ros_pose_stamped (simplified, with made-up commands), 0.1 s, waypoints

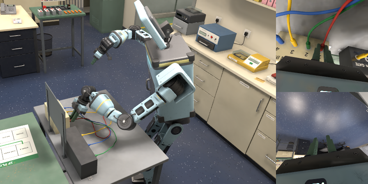R 463 -398 177, 45 -22 -86, 40 92 -2, 29. L 589 146 59, 47 22 -86, -43 90 0, 13. Base. Camera 480 1542 1196, -17 -82 -54, -99 13 11
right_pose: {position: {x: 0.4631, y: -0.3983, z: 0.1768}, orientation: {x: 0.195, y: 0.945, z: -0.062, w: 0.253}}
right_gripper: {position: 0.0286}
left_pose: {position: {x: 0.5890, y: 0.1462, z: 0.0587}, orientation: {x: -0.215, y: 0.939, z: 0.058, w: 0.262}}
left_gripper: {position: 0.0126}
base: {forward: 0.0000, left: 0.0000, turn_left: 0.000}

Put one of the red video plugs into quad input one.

right_pose: {position: {x: 0.4640, y: -0.3978, z: 0.1770}, orientation: {x: 0.193, y: 0.946, z: -0.066, w: 0.253}}
left_pose: {position: {x: 0.6049, y: 0.1545, z: 0.0587}, orientation: {x: -0.211, y: 0.939, z: 0.060, w: 0.263}}
left_gripper: {position: 0.0000}
base: {forward: 0.0001, left: 0.0000, turn_left: 0.001}
